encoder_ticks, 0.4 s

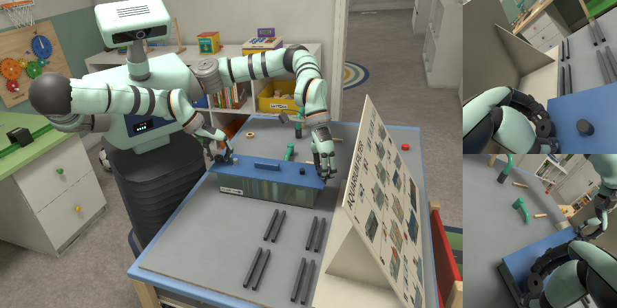R joints 136 40 -97 122 85 -55 88, 423 87 860, 0 -2 -100, 62 79 -1, 28, tips 12 18 105, 21 59 105, 5 58 106. L joints 99 77 -73 94 99 -64 45, 663 257 859, -1 0 -100, -95 30 1, 27, tips 13 -20 104, 20 -59 106, 5 -59 106. Torso joints 97. Base. Camera 1160 -258 1364, -75 40 -52, 52 84 -11
3596,2505,943,3441,3013,1421,3052,28,12,18,105,21,59,105,5,58,106,3171,2922,1221,3119,3177,1316,2562,27,13,-20,104,20,-59,106,5,-59,106,97,0,0,2048

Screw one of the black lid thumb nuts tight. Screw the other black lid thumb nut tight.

3388,2532,1113,3296,3424,1441,2093,34,13,16,104,20,62,105,5,62,106,3308,2833,1072,3139,3108,987,3338,33,13,-16,104,20,-62,106,6,-63,105,97,0,0,2048
